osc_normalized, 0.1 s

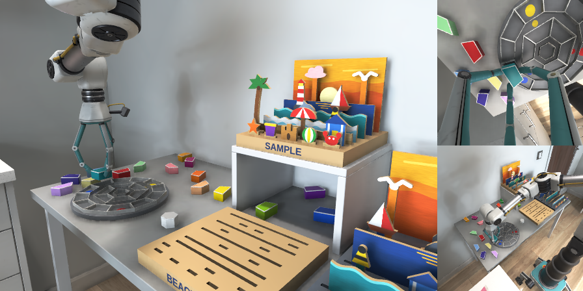R 443 302 59, 0 0 -100, -83 -56 0, 38, tips 0 -24 198, 25 14 200, -20 11 198. Base. Camera 110 -581 346, 65 72 -24, 74 -67 -2

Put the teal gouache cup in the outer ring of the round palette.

[-0.002, 0.001, -0.029, 0.000, 0.000, 0.000, 0.74, 0.000, 0.000, 0.000, 0.000, 0.000, 0.000, -0.004, -0.009, 0.000, 0.000, 0.000, 0.000]
